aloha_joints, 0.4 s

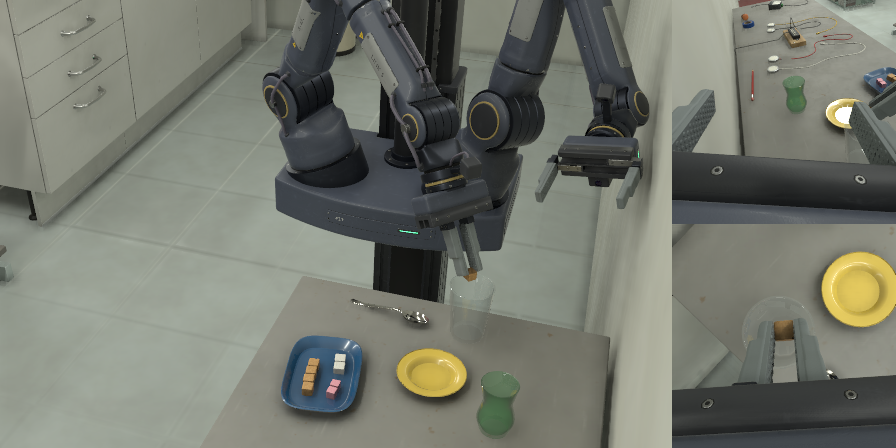R joints -60 48 -17 91 -3 23 2, 445 212 131, 38 41 -83, 73 -68 0, 15. L joints 54 -13 -4 139 92 60 23, 367 355 237, 96 -18 -21, -23 -95 -23, 110. Torso joints 448. Camera 1511 341 891, -80 -25 -55, -31 95 1
[0.947, -0.227, -0.069, 2.423, 1.604, 1.047, 0.402, 1.00, -1.051, 0.834, -0.291, 1.595, -0.058, 0.405, 0.043, 0.14, 0.448]

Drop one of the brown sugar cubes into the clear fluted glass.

[0.947, -0.227, -0.069, 2.423, 1.604, 1.046, 0.403, 1.00, -1.047, 0.853, -0.279, 1.593, -0.055, 0.385, 0.041, 0.11, 0.448]
